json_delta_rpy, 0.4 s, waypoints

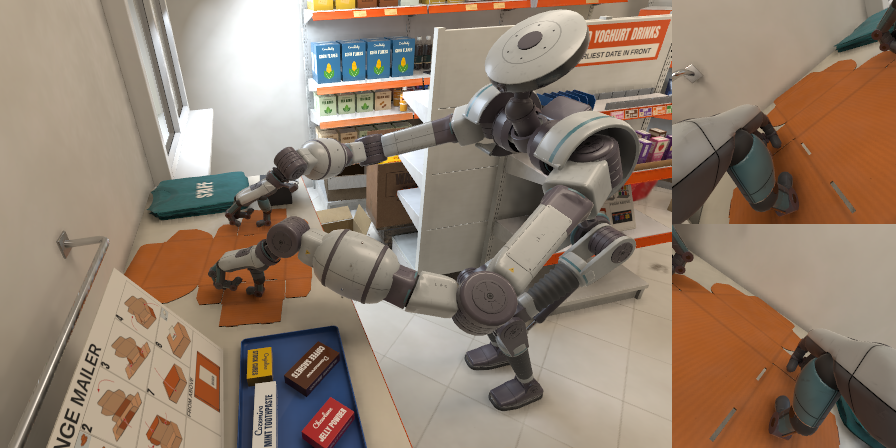R 958 -202 808, 22 0 -98, 98 3 22, 29, tips 24 24 132, 25 93 135, 8 55 93. L 1005 126 808, 21 -7 -98, -92 31 -22, 29, tips 24 -24 132, 24 -92 135, 9 -54 93. Base. Camera 916 999 1509, -18 -84 -52, -97 23 -3

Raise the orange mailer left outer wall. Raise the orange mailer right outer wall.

{"right": {"position": {"x": -7.7, "y": 2.5, "z": -8.7}, "rotation": {"roll": 0.1, "pitch": -0.4, "yaw": 0.5}, "grip": 0.26, "thumb": {"thumb_x": -0.1, "thumb_y": -1.9, "thumb_z": 2.4}, "index": {"index_x": 0.0, "index_y": 0.1, "index_z": -0.1}, "middle": {"middle_x": 0.0, "middle_y": 0.0, "middle_z": 0.1}}, "left": {"position": {"x": -10.8, "y": 2.5, "z": -9.1}, "rotation": {"roll": -0.3, "pitch": -0.5, "yaw": 0.5}, "grip": 0.25, "thumb": {"thumb_x": 0.3, "thumb_y": 0.2, "thumb_z": 1.2}, "index": {"index_x": -0.2, "index_y": 0.0, "index_z": 0.6}, "middle": {"middle_x": 0.7, "middle_y": 0.0, "middle_z": -0.6}}, "base": {"forward": 0.2, "left": -0.1, "turn_left": 0.0}}
